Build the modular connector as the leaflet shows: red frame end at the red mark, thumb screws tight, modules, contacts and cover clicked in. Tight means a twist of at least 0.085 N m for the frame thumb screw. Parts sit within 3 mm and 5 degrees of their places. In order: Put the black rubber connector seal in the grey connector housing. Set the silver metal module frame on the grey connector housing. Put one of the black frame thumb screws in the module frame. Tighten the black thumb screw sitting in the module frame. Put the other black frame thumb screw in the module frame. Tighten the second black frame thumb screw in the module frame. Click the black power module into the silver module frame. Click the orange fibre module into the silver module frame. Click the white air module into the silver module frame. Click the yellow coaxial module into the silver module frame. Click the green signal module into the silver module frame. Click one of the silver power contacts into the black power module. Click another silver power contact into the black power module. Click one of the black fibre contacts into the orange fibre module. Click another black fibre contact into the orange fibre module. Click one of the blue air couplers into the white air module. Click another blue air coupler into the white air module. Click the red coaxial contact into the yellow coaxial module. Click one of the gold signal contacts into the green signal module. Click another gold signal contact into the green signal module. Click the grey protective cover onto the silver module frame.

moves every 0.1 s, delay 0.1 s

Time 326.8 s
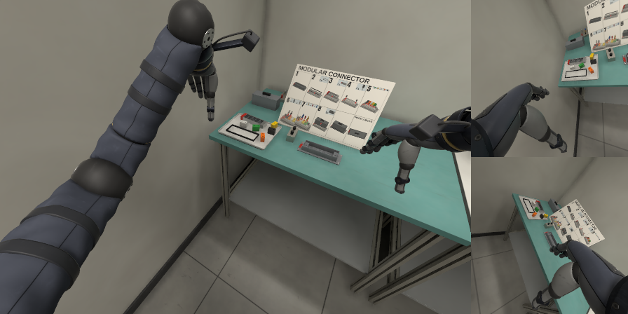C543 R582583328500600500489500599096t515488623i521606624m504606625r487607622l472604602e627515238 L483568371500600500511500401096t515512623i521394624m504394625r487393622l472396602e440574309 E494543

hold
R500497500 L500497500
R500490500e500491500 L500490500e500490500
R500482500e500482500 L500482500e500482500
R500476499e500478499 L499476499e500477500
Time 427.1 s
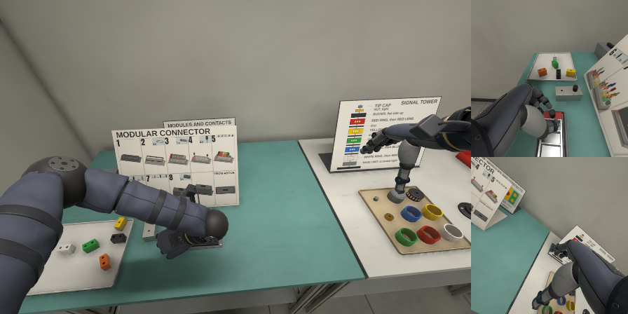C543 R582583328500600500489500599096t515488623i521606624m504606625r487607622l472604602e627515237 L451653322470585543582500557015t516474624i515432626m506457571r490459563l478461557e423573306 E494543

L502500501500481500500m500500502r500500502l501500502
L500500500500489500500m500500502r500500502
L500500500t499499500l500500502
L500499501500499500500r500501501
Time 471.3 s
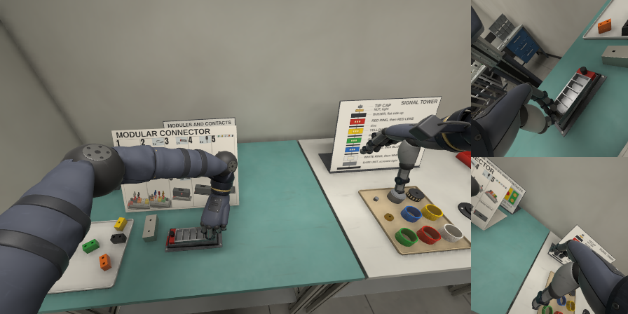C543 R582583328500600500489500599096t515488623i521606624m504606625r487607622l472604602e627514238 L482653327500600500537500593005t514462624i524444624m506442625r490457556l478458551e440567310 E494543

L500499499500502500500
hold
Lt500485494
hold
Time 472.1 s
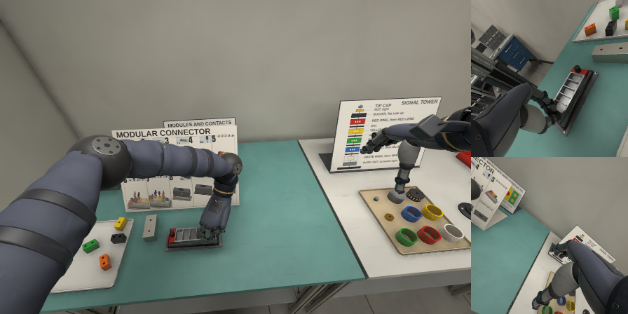C543 R582583328500600500489500599096t515488623i521606624m504606625r487607622l472604602e627514237 L482653327500600500540500591005t514463624i524444624m506442625r490457556l478458551e444561310 E494543

Lt501484494i498505498m500510496e519481499
Re500500500 Le524476499
Lt500488496i499504499m500508497e533470498
L501499500501499501500t500495499i500501500m500502499
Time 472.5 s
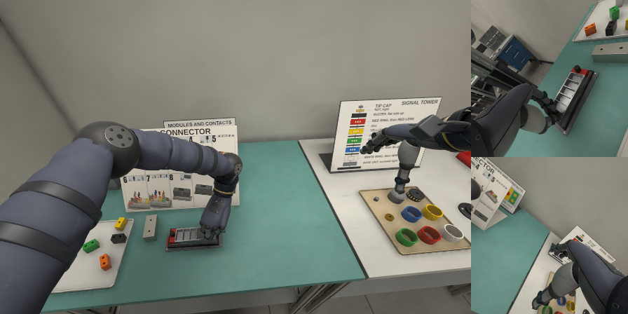C543 R582583328500600500489500599096t515488623i521606624m504606625r487607622l472604602e627514237 L482653327501600500541500591005t514463624i523444624m506442625r490457556l478458551e449556310 E494543

L500499500500497500500t500501500i501499500m500499500
L500500500500495500500t500502500i500498500m499498500e492505501
L500500500500489500500t499503500i500497500m499497500e485507501
L500500500500473500500t500503500i500497500m500497500e467515502
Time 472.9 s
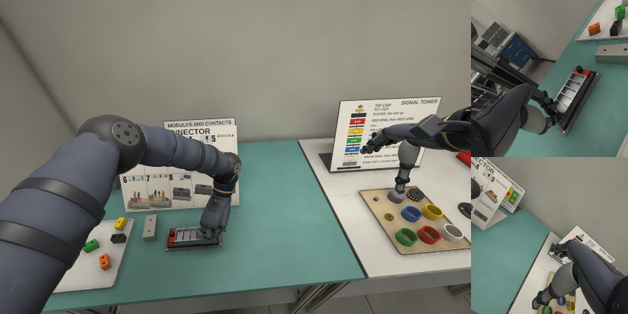C543 R582583328500600500489500599096t515488623i521606624m504606625r487607622l472604602e627514237 L482653327500600500532500595010t514465624i524441624m506439625r490457556l478458551e450554310 E494543

L500500500500458500500i500497500e447524499
L498500500500451500500e442523496
L497500500500449500500
L498499500500449499500t500502500r500502504l500501504
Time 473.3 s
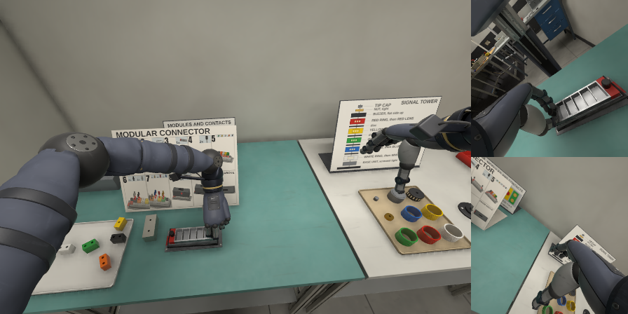C543 R582583328500600500489500599096t515488623i521606624m504606625r487607622l472604602e627514237 L482653327499600500465500594015t514468624i524438624m506437625r490457556l478458551e429562308 E494543

L500499499501449499500i500499501m500499500r500501503l500501503
L501499500501449500500r500501506l501502506
L500500500500449500500t501501500i500499501r500501504l500501503
L499500499500449499500i500499500l500500503
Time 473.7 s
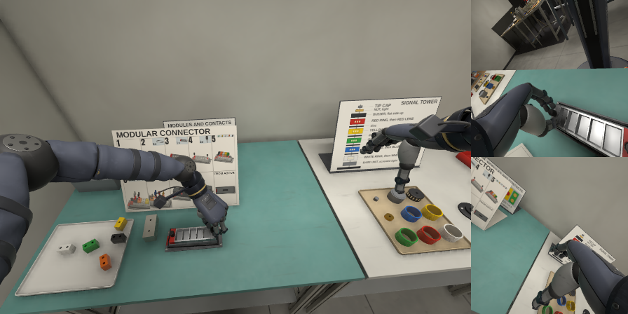C543 R582583328500600500489500599096t515488623i521606624m504606625r487607622l472604602e627514238 L482653327499600500410499544018t514469624i524437625m506436626r490459562l478461556e411557304 E494543

L499500499501452499500r500500502l500500502
L499499499501467499500r500500502
L500499499500483500500r500500502
L500500500500491500500r500500502l501500501
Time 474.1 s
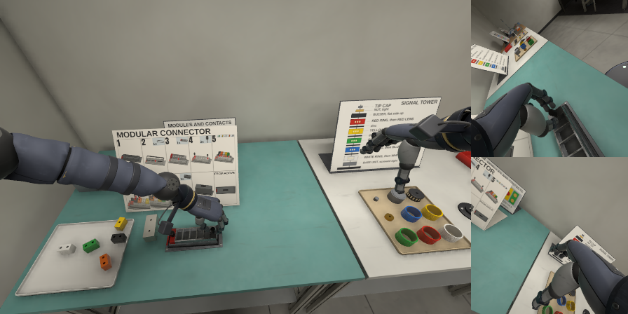C543 R582583328500600500489500599096t515488623i521606624m504606625r487607622l472604602e627514238 L482652327500600500400500495018t515470624i524437625m506436626r490460564l478461558e408549301 E494543

L500501501500493500500
L500501499500493500500
L500500499500493500500
L500499500500493500500
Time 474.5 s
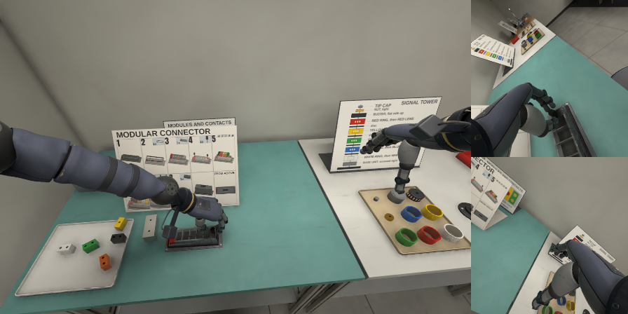C543 R582583328500600500489500599096t515488623i521606624m504606625r487607622l472604602e627514238 L482653327500600500401500484018t515470624i524436625m506436626r490460566l479460559e409546302 E494543

L500500500500493500500
L500500499500492500500
L500500500501492500500
L500500500501493500500
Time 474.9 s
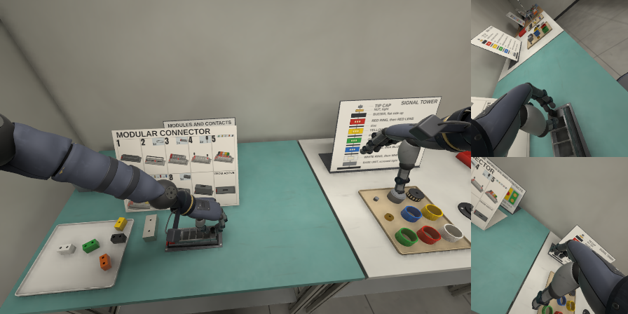C543 R582583328500600500489500599096t515488623i521606624m504606625r487607622l472604602e627514238 L482652327500600500404500473018t515470624i524436625m506436626r490460566l479460559e411543302 E494543

L501499500500493500500
L501499500500493500500e501497500
L500500500500485500500
L499501499500467500500e495506499
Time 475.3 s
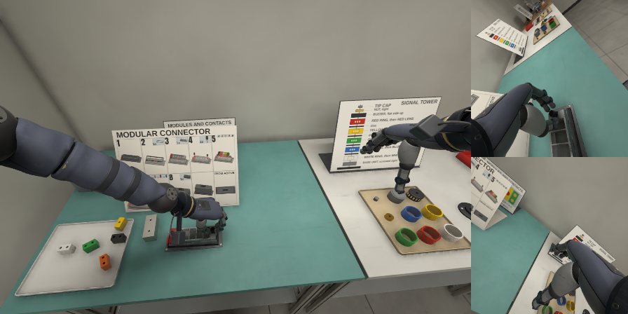C543 R582583328500600500489500599096t515488623i521606624m504606625r487607622l472604602e627514238 L482652327501600501409501459018t515470624i524436625m506436626r490459566l479460559e412542302 E494543

L499501499500454500500e485521497
L500500499500449500500e478544495
L499501498499448501500e483553496
L498500499499448500500
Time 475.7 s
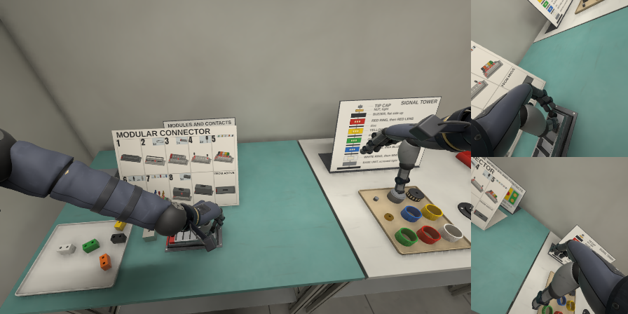C543 R582583328500600500489500599096t515488623i521606624m504606625r487607622l472604602e627514238 L482653326500600500458500409018t515470624i524436625m506436626r490459566l479460559e406557301 E494543

L500500500500449500500e521535508
L503500501501449500500
L503500501501448500500e535529510
L502500501501448500500
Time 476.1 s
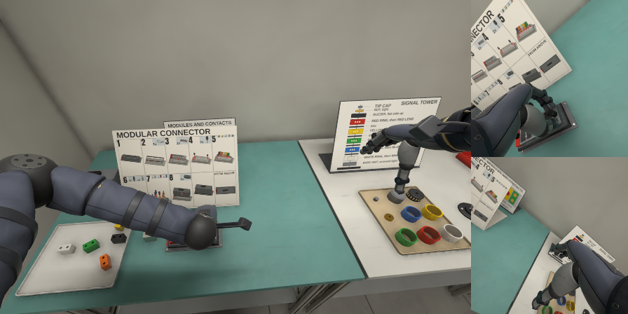C543 R582583328500600500489500599096t515488623i521606624m504606625r487607622l472604602e626514238 L482653326500600499532499405018t515470624i524436625m506436626r490459566l479460559e416571304 E494543

L501499501501451500500e533524505
L501500501500457500500e529516504
L501500501501469500500
L501500501501484500500
